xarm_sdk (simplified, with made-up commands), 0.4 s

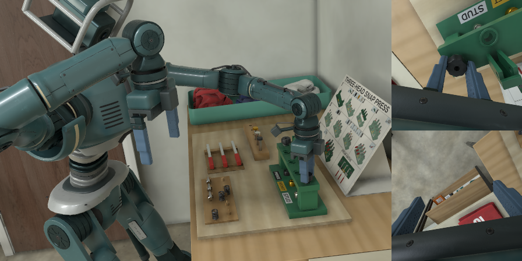R 384 -261 410, 0 0 -100, 0 100 0, 110. L 603 134 138, 0 0 -100, 24 97 0, 29. Base. Camera 763 -889 735, -40 83 -39, 92 38 -12
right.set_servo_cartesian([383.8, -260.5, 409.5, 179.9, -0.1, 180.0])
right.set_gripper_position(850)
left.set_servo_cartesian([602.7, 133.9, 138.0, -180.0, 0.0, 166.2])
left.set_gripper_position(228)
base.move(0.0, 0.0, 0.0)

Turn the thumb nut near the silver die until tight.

right.set_servo_cartesian([383.4, -260.2, 409.9, 179.9, -0.1, 180.0])
left.set_servo_cartesian([601.7, 134.7, 137.9, -179.9, 0.1, 115.3])
left.set_gripper_position(6)
